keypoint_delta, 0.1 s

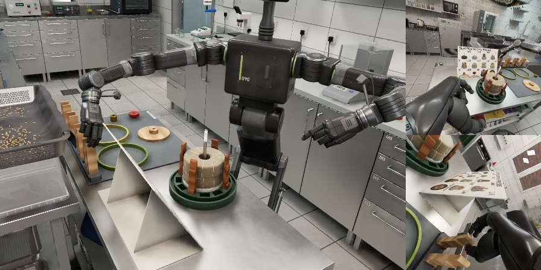R -374 579 1064, -26 94 -22, 53 -5 -85, 22, tips 15 28 124, 23 65 125, 6 65 125, -10 41 66, -21 39 60. L 365 448 931, -40 70 59, 83 0 56, 43, tips 15 -7 124, 15 -86 125, 6 -44 74, -10 -40 66, -22 -39 59. Base. Camera 741, 2 45 89, 100 -5 0

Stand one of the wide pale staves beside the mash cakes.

R501511500497500503502500496t500500500i500500500m499500500l500500499 L500500500497500498504500503t500500500i500500500m500500500r500500500l500500500 B500500500
